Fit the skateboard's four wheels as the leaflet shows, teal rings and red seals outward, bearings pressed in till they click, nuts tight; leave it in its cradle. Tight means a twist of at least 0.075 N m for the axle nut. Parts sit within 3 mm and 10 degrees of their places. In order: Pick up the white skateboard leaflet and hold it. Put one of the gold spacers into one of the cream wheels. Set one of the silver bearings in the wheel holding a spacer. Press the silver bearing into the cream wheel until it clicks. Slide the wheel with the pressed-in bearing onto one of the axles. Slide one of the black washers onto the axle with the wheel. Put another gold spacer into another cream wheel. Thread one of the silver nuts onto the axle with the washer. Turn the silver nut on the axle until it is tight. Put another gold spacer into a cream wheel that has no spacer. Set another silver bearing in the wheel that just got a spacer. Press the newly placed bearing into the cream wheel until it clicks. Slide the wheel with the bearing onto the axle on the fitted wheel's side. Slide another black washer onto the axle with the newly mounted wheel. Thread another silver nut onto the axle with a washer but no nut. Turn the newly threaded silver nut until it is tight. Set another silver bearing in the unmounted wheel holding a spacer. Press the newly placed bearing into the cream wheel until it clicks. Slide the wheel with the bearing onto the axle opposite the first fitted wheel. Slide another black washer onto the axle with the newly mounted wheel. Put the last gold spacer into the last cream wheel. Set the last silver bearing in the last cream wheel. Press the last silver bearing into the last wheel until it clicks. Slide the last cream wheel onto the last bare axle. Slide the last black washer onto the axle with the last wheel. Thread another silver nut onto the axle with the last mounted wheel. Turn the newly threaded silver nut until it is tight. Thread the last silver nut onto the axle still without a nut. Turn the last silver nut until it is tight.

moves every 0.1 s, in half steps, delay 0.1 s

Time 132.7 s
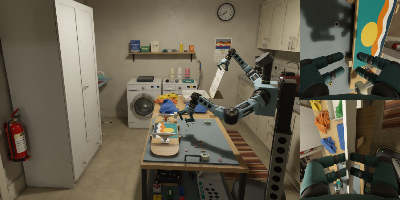C516 R682585823457590508588543483000t519493607i519506608m481506608r481493608e756591801 L565661661463593499407463503024t519520609i519480609m481480609r481520609e635630606

L537498473503492438500
L532498476504492446500
L526498482503494458500
L518498486502496474500
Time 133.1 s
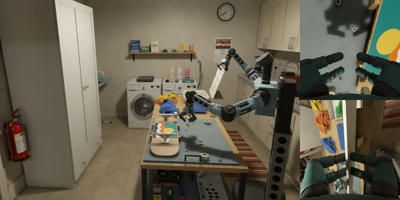C516 R682585823457590508588543483000t519493607i519506608m481506608r481493608e756591801 L571661657494600500400494498024t519520609i519480609m481480609r481520609e632627611

L510500493
hold
L502500497498500499500
hold
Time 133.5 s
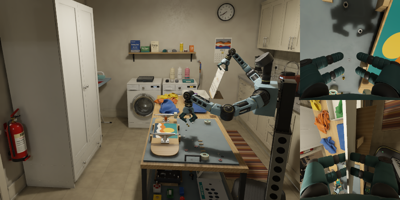C516 R682585823457590508588543483000t519493607i519506608m481506608r481493608e756591801 L572661656500600500400500497024t519520609i519480609m481480609r481520609e632627613

hold
hold
B499501496
B497502484
B494505467
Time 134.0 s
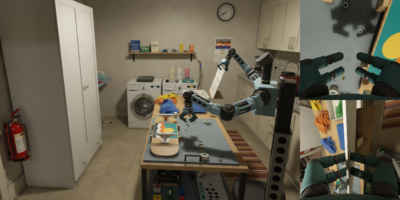C516 R683585824458590509588543482000t519493607i519506608m481506608r481493608e758591800 L571661657500600500400500498024t519520609i519480609m481480609r481520609e631627614

B490508451
B488510439
B487511431
B486511428
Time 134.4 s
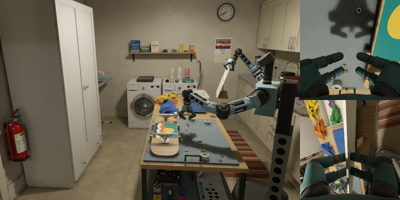C516 R704585825459590514585543471000t519493607i519506608m481506608r481493608e774591793 L572661673500600500401500510024t519520609i519480609m481480609r481520609e627627623

B486511431
B488509439
B491508451
B494505467
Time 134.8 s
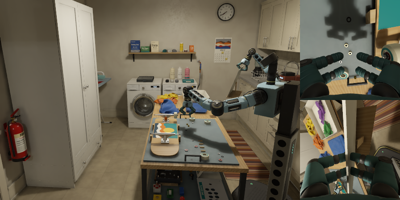C516 R740585822463590522577544454000t519493607i519506608m481506608r481493608e802591775 L579661701500600500405500531024t519520609i519480609m481480609r481520609e621627642

B497503484
hold
hold
hold
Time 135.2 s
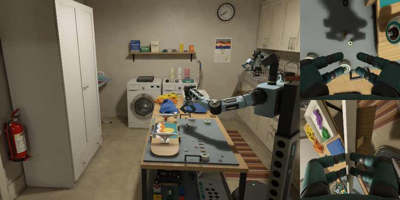C516 R746585821464590524575543451000t519493607i519506608m481506608r481493608e805591772 L580661707500600500406500535024t519520609i519480609m481480609r481520609e620627645

hold
L505514496500508500500
L504534498500518500500
L506556499500530500500
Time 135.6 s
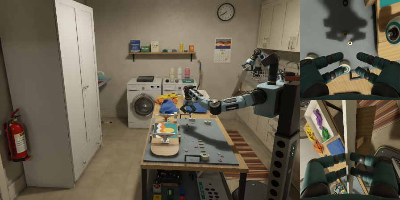C516 R746585820464590524575543451000t519493607i519506608m481506608r481493608e805591772 L581661707500600500407500536024t519520609i519480609m481480609r481520609e620627644

L507566500502536501500
L508564499502534501500
L507552497502528501500
L505532496
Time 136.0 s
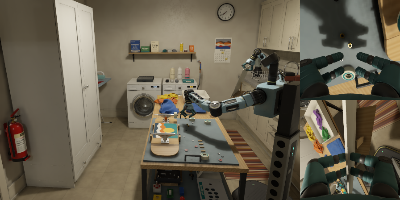C516 R746585821464590524575543451000t519493607i519506608m481506608r481493608e805591772 L582672707500600500416500554024t519520609i519480609m481480609r481520609e621631642

L502516497500508500500
hold
hold
L501498498
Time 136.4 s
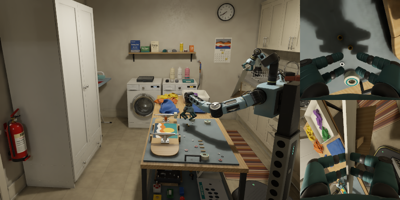C516 R746585821464590524575543451000t519493607i519506608m481506608r481493608e805591772 L582675707500600500419500558024t519520609i519480609m481480609r481520609e621631642

hold
hold
hold
L503498500
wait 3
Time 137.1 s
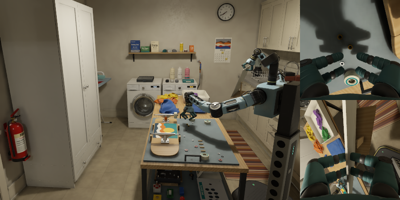C516 R746585821464590524575543451000t519493607i519506608m481506608r481493608e805591772 L582675707500600500419500558024t519520609i519480609m481480609r481520609e621631642

L501510498t500495500i500505500m500504500r500496500
L501522498502502501500t500498499i500502499m500502499r500498499
L501536498t500496500i500504500m500504500r500496500
L500544497t500499499i500502499m500502499r500498499
L501542496t500498501i500502501m500502501r500498501
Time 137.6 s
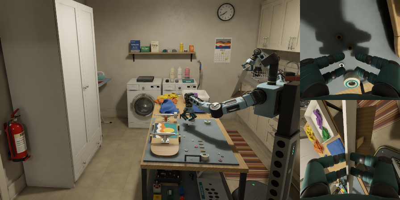C516 R746585821464590524575543451000t519493607i519506608m481506608r481493608e805591772 L582679708499600500419500559018t519517609i519483608m481483608r481517608e622633642

L501534498t500499499i500502499m500502499r500498499
L502522497t500500501i500499501m500499501r500501501
Li500500501m500500501r500500501
Li500500501m500500501r500500501
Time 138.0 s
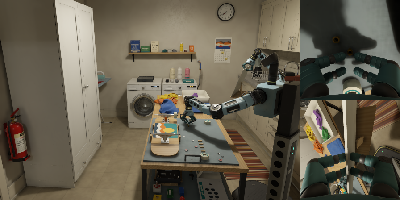C516 R746585821464590524575543451000t519493607i519506608m481506608r481493608e805591772 L582685707500600500419500559015t519516609i519484608m481484608r481516608e623635642

hold
L501498498501500498500
hold
hold
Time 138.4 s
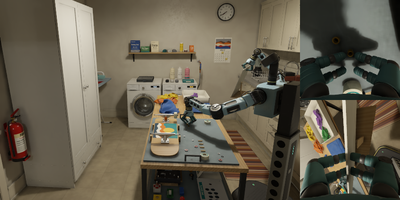C516 R746585821464590524575543451000t519493607i519506608m481506608r481493608e805591772 L582685707500600500419500559016t519516610i519484609m481484609r481516609e623635642

hold
Lt500495500i500505500m500505500r500495500
L500500497
Lt500494500i500505500m500505500r500495500
Lt500494500i500505500m500505500r500495500
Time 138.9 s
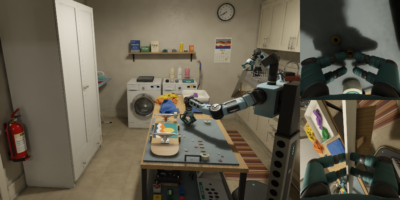C516 R746585821464590524575543451000t519493607i519506608m481506608r481493608e805591772 L582685707500600500419500559008t519512610i519488609m481488609r481512609e623635642

Lt500496500i500501500m500505500r500495500
Lt500500499m500505500r500495500
Lt500500499i500501500m500503500r500497500
Lt500497498i500504498m500502498r500498498
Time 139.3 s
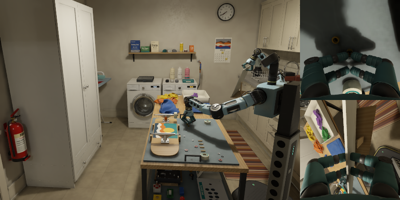C516 R746585821464590524575543451000t519493607i519506608m481506608r481493608e805591772 L582685708500600500419500559004t519509610i519489609m481492609r481507609e623634642

Lt500496498i500505498m500502497r500498497
L500500497m500503497r500497497
Lt500495497i500506496m500503497r500497497
L500498497500500500500m500504497r500496497
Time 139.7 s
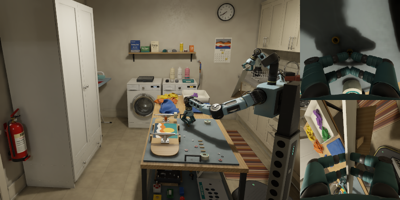C516 R746585821464590524575543451000t519493607i519506608m481506608r481493608e805591772 L582685708500600500419500559003t519509609i519490609m481494608r481506608e623635642

Li500507496
Lt500494496i500508495m500505497r500496497
L502496497
Li500509494m500505496r500495496
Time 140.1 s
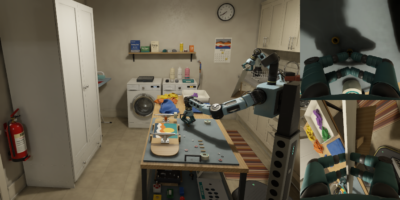C516 R746585821464590524575543451000t519493607i519506608m481506608r481493608e805591772 L582685708500600500419500559003t519509609i519490609m481494608r481506608e623634642

hold
L501494498
L505480504500502500500
L512462514500504500500
